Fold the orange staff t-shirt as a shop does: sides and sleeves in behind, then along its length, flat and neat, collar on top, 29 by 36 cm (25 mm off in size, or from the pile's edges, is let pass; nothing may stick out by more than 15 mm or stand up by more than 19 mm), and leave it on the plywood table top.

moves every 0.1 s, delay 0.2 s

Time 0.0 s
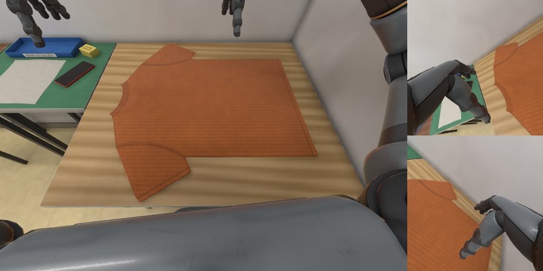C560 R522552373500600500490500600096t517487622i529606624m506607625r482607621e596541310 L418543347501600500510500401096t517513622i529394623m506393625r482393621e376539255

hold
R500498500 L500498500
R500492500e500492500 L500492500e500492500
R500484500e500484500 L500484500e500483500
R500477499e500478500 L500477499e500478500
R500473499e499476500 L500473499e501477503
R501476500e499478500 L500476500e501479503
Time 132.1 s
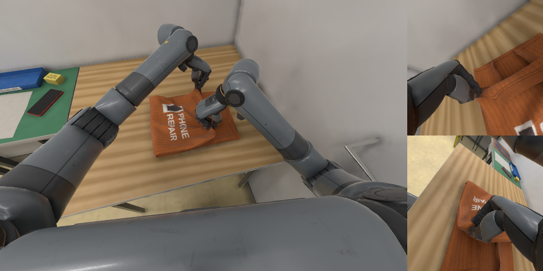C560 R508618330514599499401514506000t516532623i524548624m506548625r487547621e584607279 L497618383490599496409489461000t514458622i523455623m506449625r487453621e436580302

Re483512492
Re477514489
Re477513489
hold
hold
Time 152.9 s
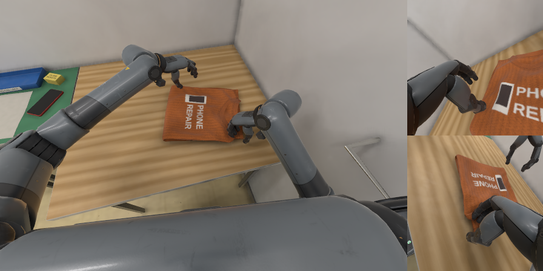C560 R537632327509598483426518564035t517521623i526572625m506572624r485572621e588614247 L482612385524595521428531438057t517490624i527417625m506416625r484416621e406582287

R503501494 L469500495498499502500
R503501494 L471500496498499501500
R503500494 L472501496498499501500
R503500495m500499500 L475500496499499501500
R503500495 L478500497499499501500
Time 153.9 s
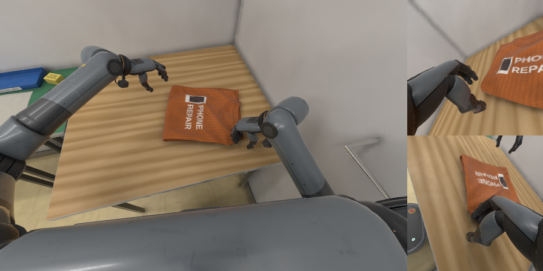C560 R540633321509598483426518564034t517521623i526572625m506571624r485572621e590613240 L454612380518597517430525433057t517490624i527417625m506416625r484416621e392577276

hold
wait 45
R502500500 L503501493499496501500t500502500i500497500m500498500r500498500
R505500501 L506502486498491502500t500508500i501492500m500492500r499492500
R507500502 L508502481497488502500t500513500i501487500m500487500r499487500
R507500502 L509502478497487502500t500516500i501485500m500484500r499487500
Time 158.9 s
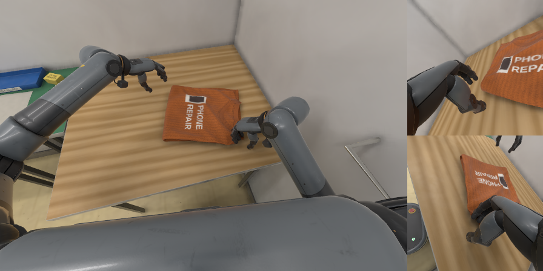C560 R541633321509598483426518564035t517521623i526572625m506572624r485572621e590613240 L454612379517597517431524432058t517491624i527416625m506416625r484415621e391577275

R507500502500500499500 L509504478496486503500r499490500
R506500502 L510506477496485503500
R505499502501501499500 L510507476496484502500
R504499501501501498500 L509507477495484502500
R503499501501500498500 L509507479495485502500
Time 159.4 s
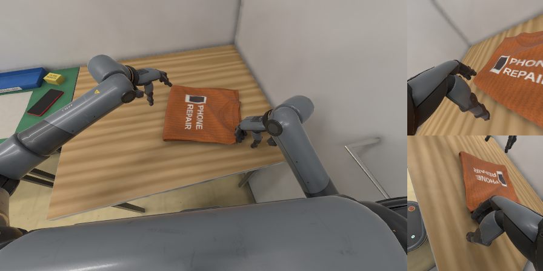C560 R544633322510598483426519564035t517521623i526572625m506572624r485572621e591613240 L458614367508599513450515415094t517508623i529398625m506398625r483399621e390581268

R501498501501500498500 L508508480496486502500
R500497501501501498500 L507509482496487501500
R499496501501501497500 L506510483497488501500
R498494500501501497500 L505510485497489501500
R498493500501501497500 L506511487497490500500
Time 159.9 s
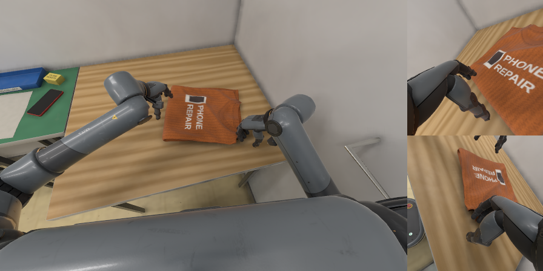C560 R545632323513598485427520566035t517521623i526572625m506572624r485572621e592612241 L462619355502600506476506403094t517509623i529399625m506398625r482398621e393588265

R498494500501501497500 L504511489497491500500
R498494500500501497500 L503511490497493501500
R498494500500501497500 L502510492498494501500
R498495500501501498500 L502508495499495500500
L501505497
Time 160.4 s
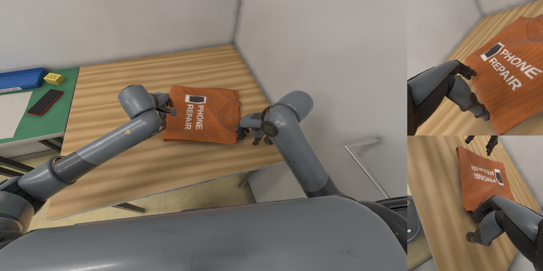C560 R545628323519597486430523567035t517521623i526572625m506572624r485572621e592612244 L465625348500600501494501400094t517509623i529399625m506398625r482398621e397594264

hold
hold
hold
R495499499499503499500e495503504 L500501500
R489499498499505497500e492505507 L500502500
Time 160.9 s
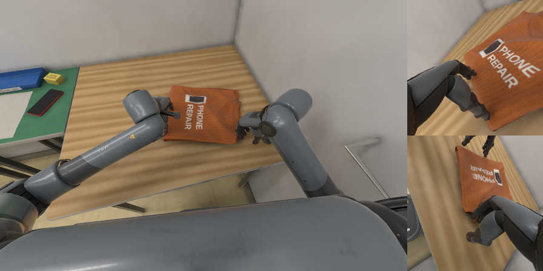C560 R544627323520597487431524568035t517521623i526572625m506572624r485572621e592612245 L465627346500600500499500400094t517509623i529399625m506398625r482398621e398595263

R486499498499507496500e493504510 L500504500
R486499498499508497500 L500504500
R486499498499508497500 L500504500
R486500497498508497500 L500504500
R488500498498509497500 L500505500
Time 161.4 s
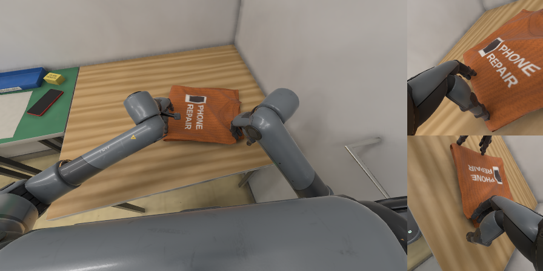C560 R538626322524596483441528575035t517521623i526572625m506572624r485572621e589614249 L465629346500600500499500400094t517509623i529399625m506398625r482398621e398596262

R490500498499509497500 L500505500
R492501499499507498500 L500505500
R495503499499507498500 L501505500
R497506499499506498500 L501505500
R497508500500505499500 L500504500
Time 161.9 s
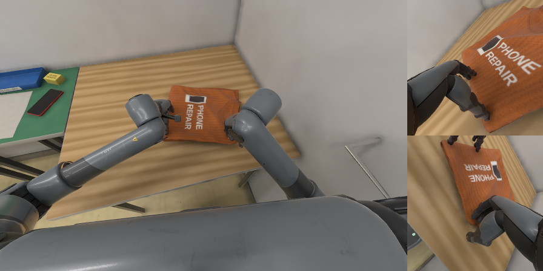C560 R533627321525594476455533583035t517521623i526572625m506572624r485572621e584615254 L465632347500600500499500400094t517509623i529399625m506398625r482398621e398596262

R498508500500504500500 L500503500
R499507500500503500500 L500502500
R500505499500502499500
L500501500
R500500500
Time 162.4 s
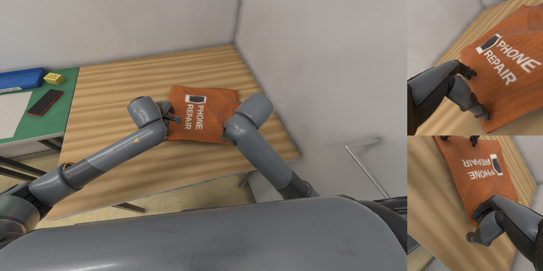C560 R532631321525593474462534586035t517521623i526572625m506572624r485572621e583616253 L465633347500600500499500400094t517509623i529399625m506398625r482398621e398597261

hold
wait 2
L500502500
L500503500
L500503500
L500503500
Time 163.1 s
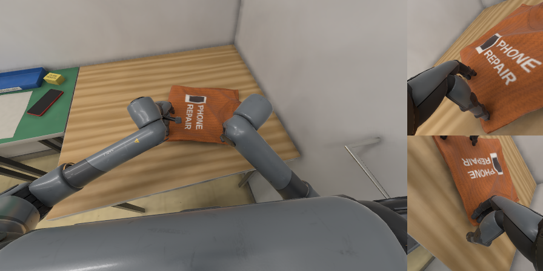C560 R532631321525593474463535586035t517521623i526572625m506572624r485572621e583616253 L465634347500600500499500400094t517509623i529399625m506398625r482398621e398597261

L500504500
hold
Lt500499500
hold
hold
hold
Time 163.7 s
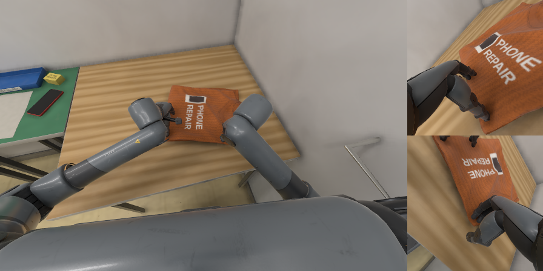C560 R532631321525593474463534586035t517521623i526572625m506572624r485572621e583616253 L465635347500600500499500400094t517509623i529399625m506398625r482398621e399597261

L500503499
hold
Lt500498500m500500499
hold
L500503500
Lt501497500
L499503500
Lt502496501m500500501
Lt502496501
Lt502495502
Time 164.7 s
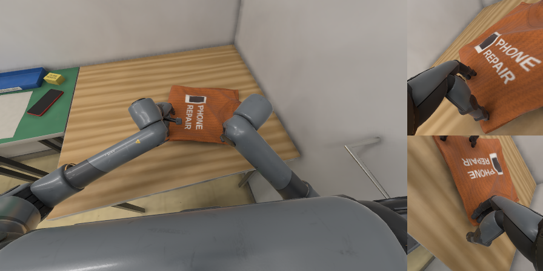C560 R532631321525593474463534586035t517521623i526572625m506572624r485572621e583616254 L465635347500600499499499400094t517509622i529399625m506397624r482398621e399598261

Lt501495501
L500504500
hold
L500503500
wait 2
R500501501
R500503501
R500505500
R500505500 Lm500501500
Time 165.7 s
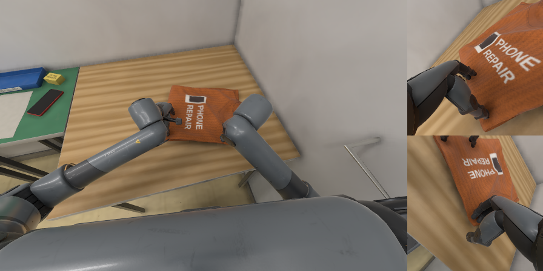C560 R532631321525593474463534586035t517521623i526572625m506572624r485572621e583616254 L465635347500600499499499400091t517506623i529399625m506397625r482398621e399598261

R500505501 Lt501498501
hold
R500502500
hold
R500501500
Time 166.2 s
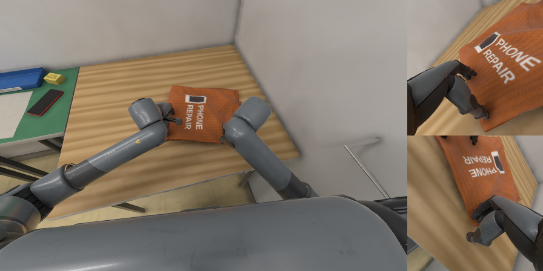C560 R532633321525593474463534586035t517521623i526572625m506572624r485572621e583616253 L465635347500600499499499400092t517507623i529399625m506397625r482398621e399598261

Lt502497500
hold
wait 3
R501501501
R502501502i500501500
R503501503
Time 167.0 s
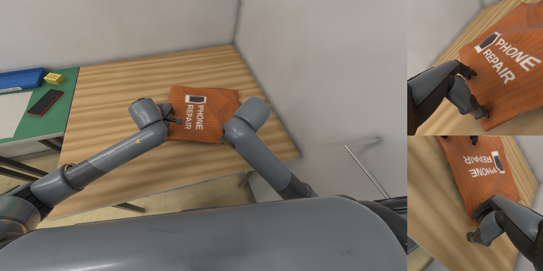C560 R532633321525593474463534586035t517521623i526572625m506572624r485572621e583616252 L465635347500600499499499400091t517506623i529399625m506397625r482398621e399598261

R503501504
R503501504
R504501504i500501501
R504501504
R504501504
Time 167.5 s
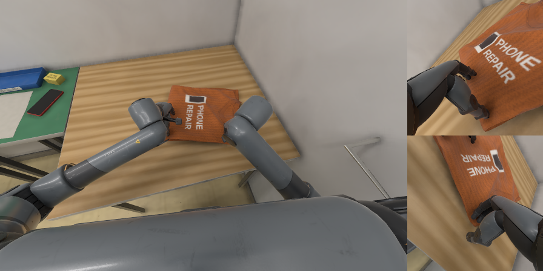C560 R533634322525593474463534586035t517521623i526572624m506572624r485572621e584616253 L465635347500600499499499400091t517506623i529399625m506397625r482398621e399598261

R504501504
R504502504
R504501504 Lt501498501
R503501503i500502500
R502502502
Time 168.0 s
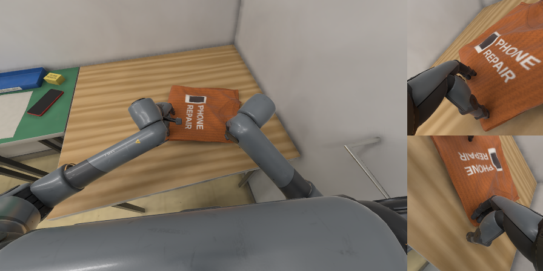C560 R535634324525593474463534586034t517521623i526571625m506572624r485572621e584616253 L465635347500600499499499400091t518506623i529399625m506397625r482398621e399598261

hold
Ri500502500
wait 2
R501497501i500502500m500500501 Lt500497500
R502492501
R502490501i500502500
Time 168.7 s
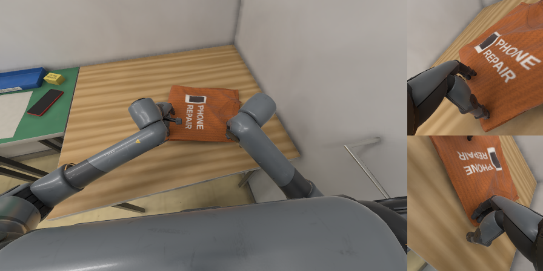C560 R536634325525593474463534586035t517521623i526572625m506572624r485572621e585615253 L465635347500600499499499400092t517507623i529399625m506398625r482398621e399598261

R502490501500500501500i500499500
R504493502m500500499
R507497504
R511500505
R515502506
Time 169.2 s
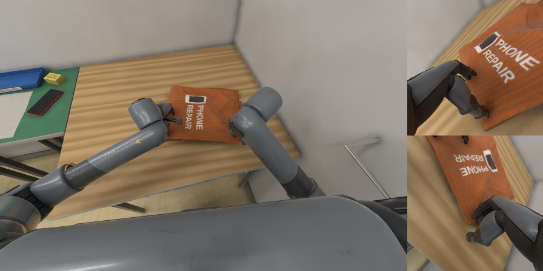C560 R538629325524593474463534586035t517521623i526572625m506572625r485572621e584615255 L465635347500600499499499400091t517506623i529399625m506398625r482398621e399598261

R516503506
R515503506 Lt501498501
R510502504
hold
hold
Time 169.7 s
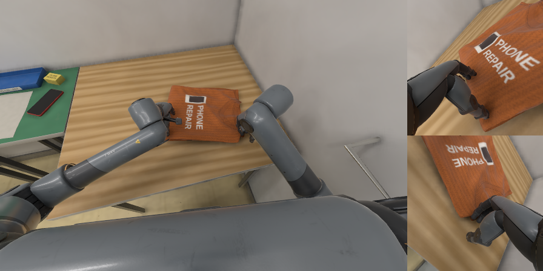C560 R545630328524593473463534586035t517521623i526572625m506572624r485572621e587614253 L465635347500600499499499400091t517506623i529399625m506398625r482398621e399598261

R500500500
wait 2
R501502501501500502500 Lt502498500
R502503501503500504500 Lm500499500
R502504501504500506500
R503505501505500507500
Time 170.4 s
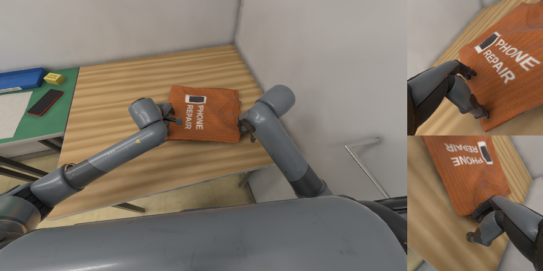C560 R546630328523594474462533586035t517521623i526572625m506572624r485572621e588614252 L465635347500600499499499400092t517507623i529399625m506398625r482398621e399598261

R503505501505500507500
R503505501505500507500
R503504501504500506500
R502503501503500505500 Lm500501500
R501502501
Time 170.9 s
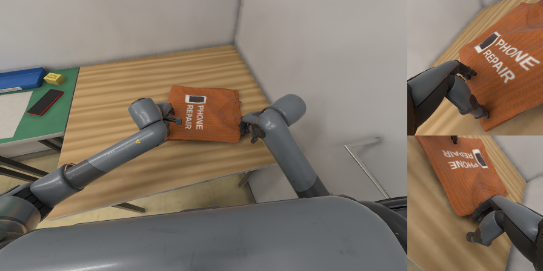C560 R547633329511598483459520589035t517521623i526572625m506572624r485572621e589614242 L465635347500600499499499400091t517506623i529399625m506397625r482398621e399598261

hold
hold
Lt501498501
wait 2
R500501500
Lt501497500
R500502500
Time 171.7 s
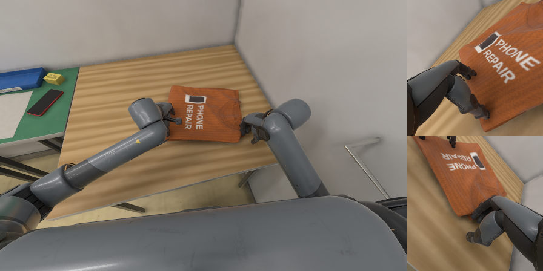C560 R547634329507599485458516589035t517521623i526572625m506572624r485572621e588614239 L465635347500600499499499400092t517507623i529399625m506398625r482398621e399598261

hold
R500502501
hold
hold
Lm500499500
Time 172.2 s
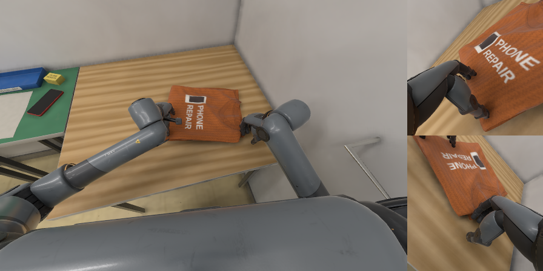C560 R547635329507599485458516589035t517521623i526572625m506572624r485572621e588614239 L465635347500600499499499400091t517506623i529399625m506398625r482398621e399598261

hold
hold
R500501500
R500502500 Lt500498500m500501500
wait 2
R501502500
R502502499
R503502498
R503502498
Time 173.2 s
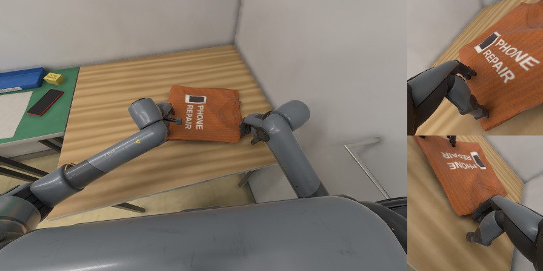C560 R548635329507599486458516589035t517521623i526572625m506572624r485572621e588614238 L465635347500600499499499400091t517506623i529399625m506397624r482398621e399598261

R504502498
R504502497
R504502497
R504502498
R503502498 Lt501499501
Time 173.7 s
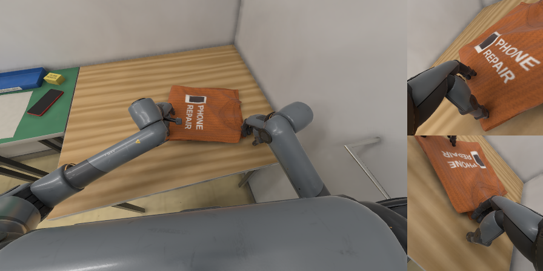C560 R549635328507599486458516589035t517521623i526572625m506572624r485572621e589613236 L465635347500600499499499400091t517506623i529399625m506397624r482398621e399598261

R503502498
R503502498
hold
hold
R500501500
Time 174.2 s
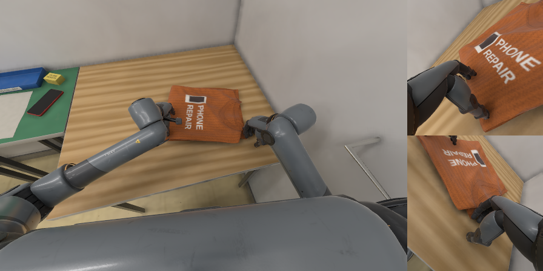C560 R551635326507599486458516589035t517521623i526572625m506572624r485572621e590613234 L465635347500600499499499400092t517507623i529399625m506398624r482398621e399598261

Lt501498500
hold
hold
Lm500500501
R500502500
hold
hold
hold
Ri500499501
Lm500500499
hold
hold
hold
hold
Ri500500499
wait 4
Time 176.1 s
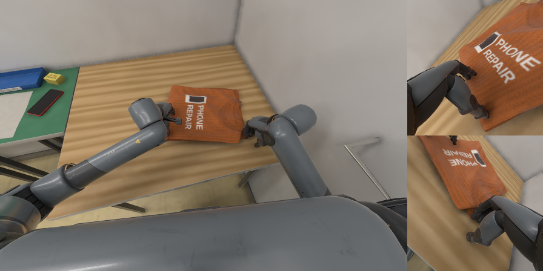C560 R551635326507599486458516589035t517521623i526572624m506572624r485572621e590613234 L465635347500600499499499400091t517506623i529399625m506397624r482398621e399598261

hold
hold
Lm500500501
hold
hold
hold
hold
hold
hold
Lm500500499
Ri500501500
hold
Ri500500501
Ri500500501
R500502501
Lm500501500
Ri500501500
hold
Lm500500501
R501502500i500502500
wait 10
Lm500501499
L499502501t500491502i500502499m500503499r500503500
L500498501t500487502i499508500m500508500r501508500
L500493501501501501500t500485500i499509499m500513500r501511500
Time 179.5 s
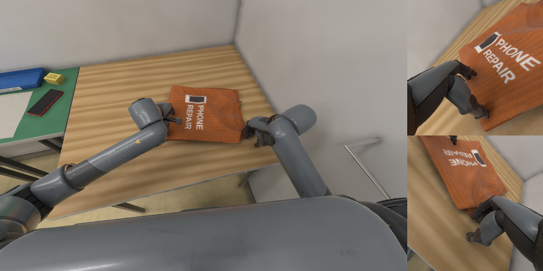C560 R551635326507599486458516589035t517521623i526572625m506572624r485572621e590613234 L465635347500600499499499400091t517506623i529399625m506398624r482398621e399598261

L501489501m500513501r501511500
L502486502501501500500t500492499i499506499m500512500r501511500
Ri500502501 L504485502500502500500t499490500i499510500m500512500r501511500
L505488502500503500500t499486500i499512500m500512500r501511500
L507491503500504500500t500489500i499512500m500512500r501512500
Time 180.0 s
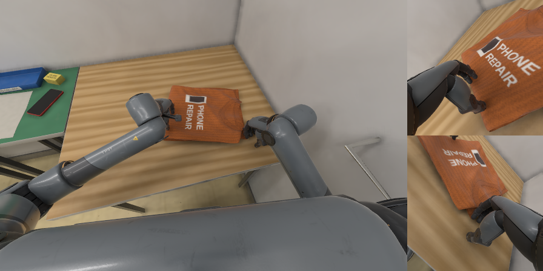C560 R551635326507599486458516589035t517521623i526572624m506572624r485572621e590613234 L466630347500600500497500400059t517489623i527412625m506416625r484415621e399597262

L510493506500504500500t500498500i499512500m500505500r500505500
L515495510500506500500t500499500i500505500m500505500r501506499
L521497513499508500500t500498500i500504500
L528497516499509500500t500501500m500501500r500503500
L533496520499510500500t501488497i499510498m500504498
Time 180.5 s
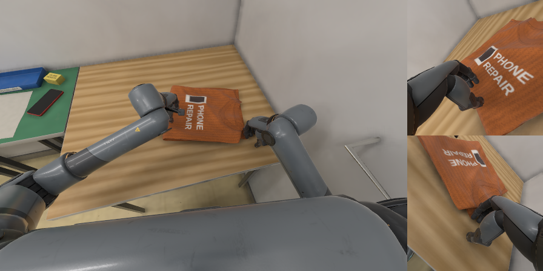C560 R551635326507599486458516589035t517521623i526572625m506572624r485572621e590613234 L472625350500600500487500401034t517479623i526428625m506429625r485428621e401595268

L539496523499511500500t500499500i500501500m500501500e524493532
L543497525498512499500i500498500m500499500e528490534
Ri500503500 L544498526498513499500m500498501
L545498526499513500500
L545498525499512500500
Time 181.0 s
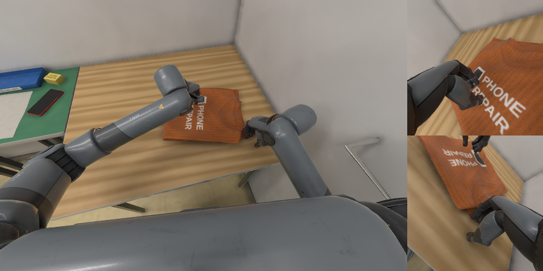C560 R551635326507599486458516589035t517521623i526572625m506572624r485572621e590613233 L492624362500600496467497406029t517476623i526431624m506430624r485430621e413592284

L542499523498511500500
L538500521498510500500
L535500518498508500500
L533503516498507500500
L531505515498507500500
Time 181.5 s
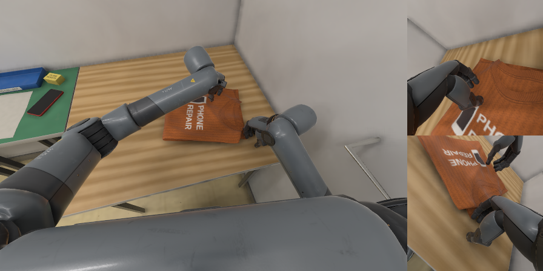C560 R551635326507599486458516589035t517521623i526572625m506572624r485572621e590613233 L515623375498600492448493415030t517477623i526430624m506430625r485430621e434585299

L528507513497506501500
L522509510498505501500
L515509506499503500500
L508508504
L504508502
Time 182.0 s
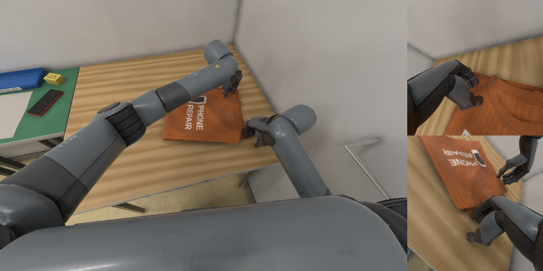C560 R551636326507599486458516589035t517521623i526572625m506572624r485572621e590613233 L530626381496599488438488422030t517477623i526430624m506430625r485430621e453577304

L502508501
L502508501
L501507501
L500504500
hold
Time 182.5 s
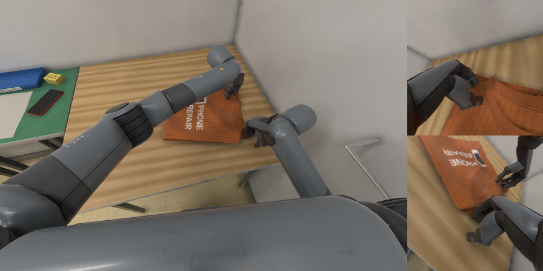C560 R551635326507599486458516589035t517521623i526572625m506572624r485572621e590613233 L532631382496599488438488422030t517477623i526430624m506430625r485430621e458577304

hold
L500501500
L500503500
L500505501
L500506501
Ri500502501 L501504500
